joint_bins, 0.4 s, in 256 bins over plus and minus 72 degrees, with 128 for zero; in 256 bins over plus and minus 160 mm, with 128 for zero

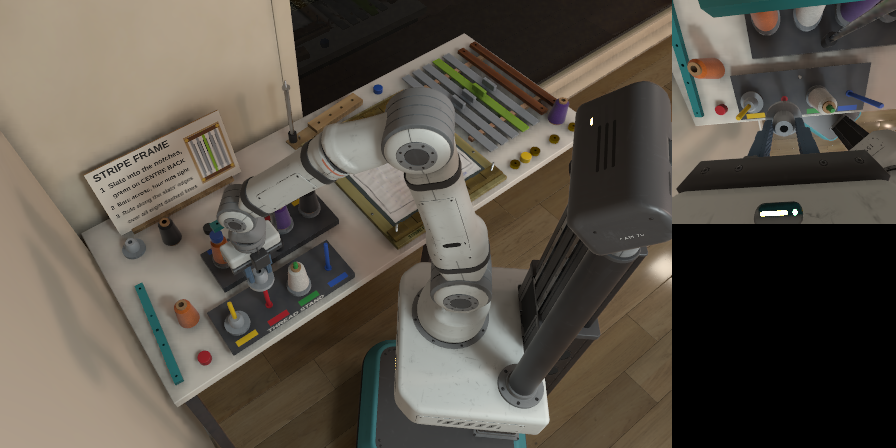R joints 2 11 122 0 47 47, 471 -13 977, 0 0 -100, -75 -66 0, 32. Torso joints 469. Base. Camera 213 562 1998, 9 -57 -82, -99 -10 -4

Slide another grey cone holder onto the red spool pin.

128 129 129 128 126 128 0 128 128 128 128
